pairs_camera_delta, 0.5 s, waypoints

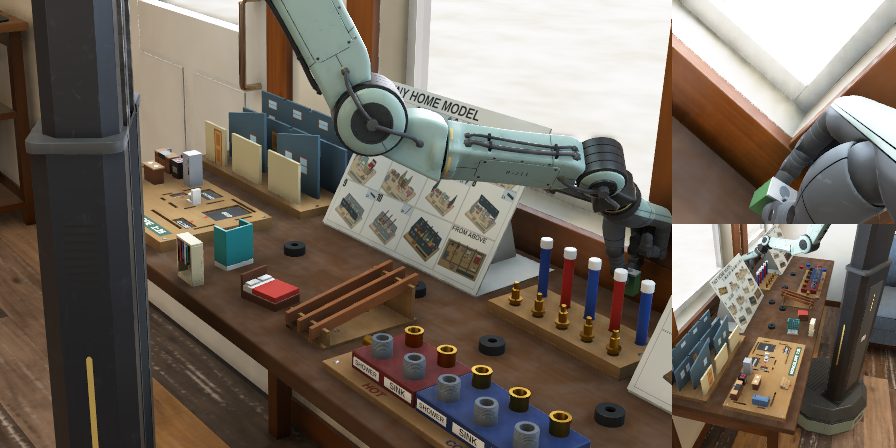R 468 76 1717, 8 90 44, 72 -35 60, 5, tips 19 38 149, 22 72 150, 8 53 77, -13 50 68. Base. Camera 721, 2 -93 -36

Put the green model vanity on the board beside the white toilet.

position x=-2 y=-51 z=-19 grip=-5 thumb thumb_x=+1 thumb_y=+9 thumb_z=-2 index index_x=+1 index_y=-8 index_z=-2 middle middle_x=+0 middle_y=+1 middle_z=-2 ring ring_x=+0 ring_y=+2 ring_z=-1 | base forward=+0 left=+0 turn_left=+0.0
